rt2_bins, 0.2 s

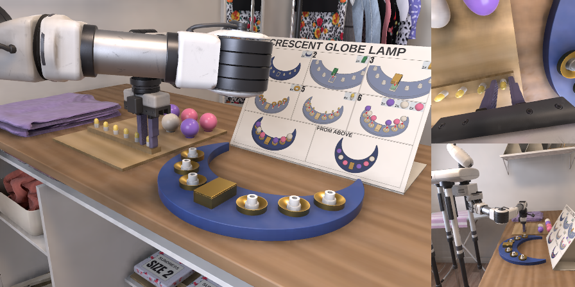R 614 102 33, 0 0 -100, 3 -100 0, 24. Base. Camera 72 -578 337, 71 61 -34, 66 -75 1

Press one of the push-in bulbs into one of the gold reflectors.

0 128 128 128 128 128 128 255 128 128 128
